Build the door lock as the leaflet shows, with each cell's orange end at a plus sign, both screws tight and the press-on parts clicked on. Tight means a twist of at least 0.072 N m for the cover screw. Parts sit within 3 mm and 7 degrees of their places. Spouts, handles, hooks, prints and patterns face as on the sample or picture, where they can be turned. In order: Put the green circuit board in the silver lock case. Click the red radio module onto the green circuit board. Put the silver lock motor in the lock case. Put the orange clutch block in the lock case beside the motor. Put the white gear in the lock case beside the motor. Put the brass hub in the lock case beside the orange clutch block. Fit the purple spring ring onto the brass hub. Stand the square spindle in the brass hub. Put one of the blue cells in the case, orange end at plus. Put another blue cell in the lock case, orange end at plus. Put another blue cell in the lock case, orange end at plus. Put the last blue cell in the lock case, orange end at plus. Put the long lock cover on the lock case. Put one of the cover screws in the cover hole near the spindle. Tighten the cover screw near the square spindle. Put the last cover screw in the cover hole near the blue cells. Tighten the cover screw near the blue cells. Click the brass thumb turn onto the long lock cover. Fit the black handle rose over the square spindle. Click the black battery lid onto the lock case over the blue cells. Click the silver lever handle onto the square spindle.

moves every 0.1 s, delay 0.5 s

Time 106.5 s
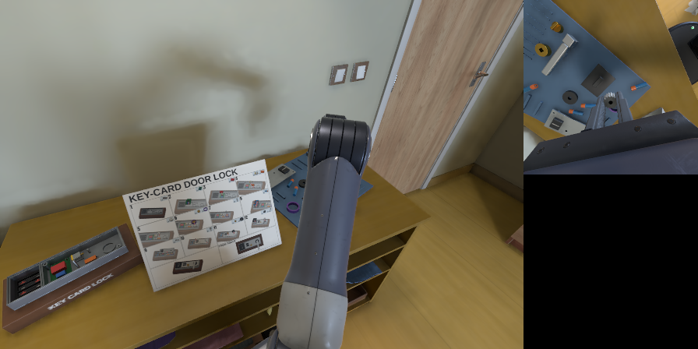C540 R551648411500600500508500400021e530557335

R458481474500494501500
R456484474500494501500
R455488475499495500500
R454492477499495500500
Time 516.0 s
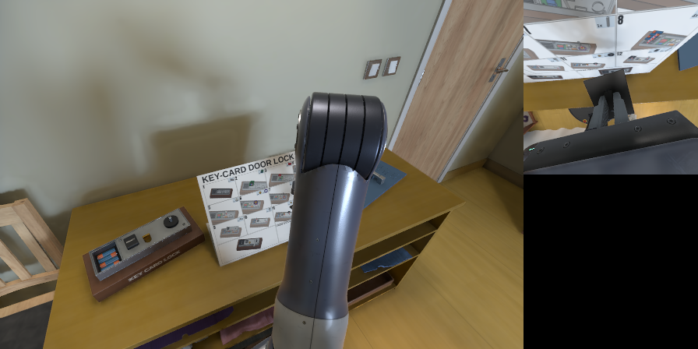C540 R534647380500600500582500557013e520540312

R453500479
R453499479
R453499478
R453500478500499501500
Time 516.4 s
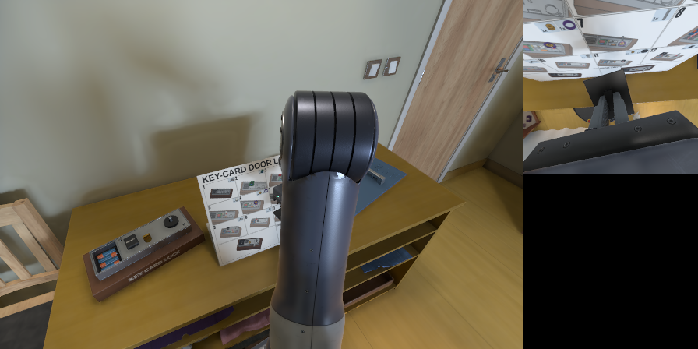C540 R517647373500600500582500557013e514537305

R453500479
R452500480
R452500481
R451500483
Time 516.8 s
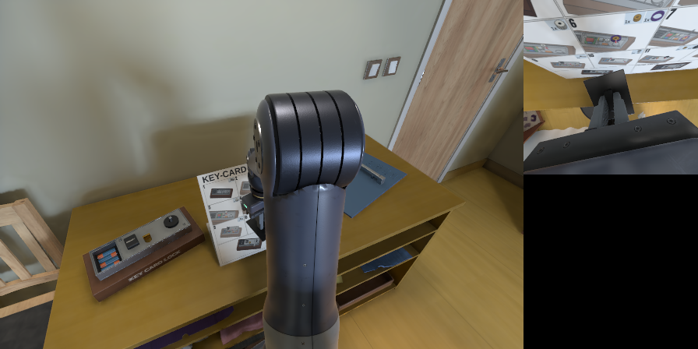C540 R496647364501600500582499558013e507535299

R451500486500499501500
R450501489
R450501492
R449501496
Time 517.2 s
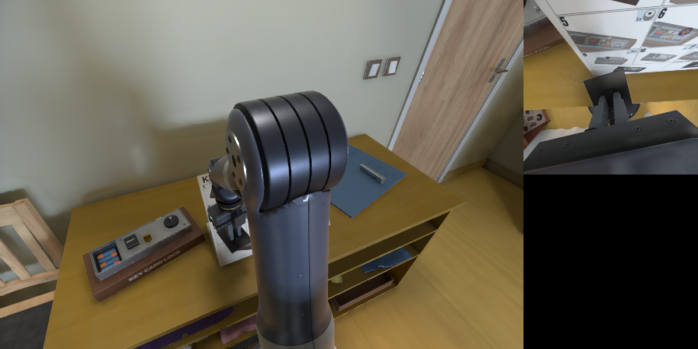C540 R474647356500600501581499558013e501534296

R447501499500499500500
R448502501
R449503502
R450502503500499501500
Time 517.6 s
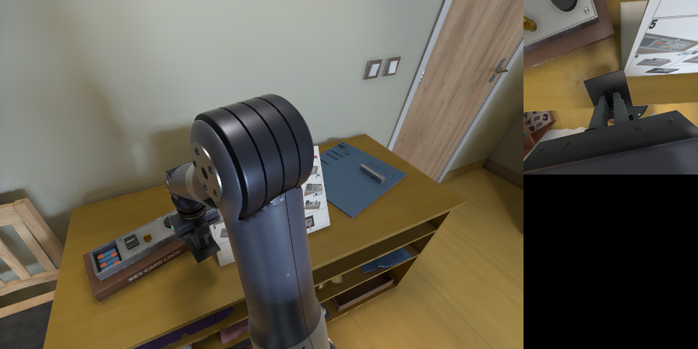C540 R453648350500600501581499559013e492537298

R449502504
R448502504
R449503504
R449504503
